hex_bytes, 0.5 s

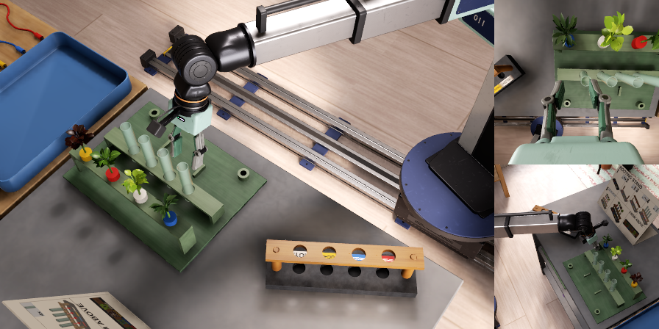R -175 966 679, -18 95 -25, -80 0 59, 44. Base. Camera 1164, -4 83 56, 100 5 0

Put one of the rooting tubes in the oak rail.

7C68578D877F82395D8B6800800800
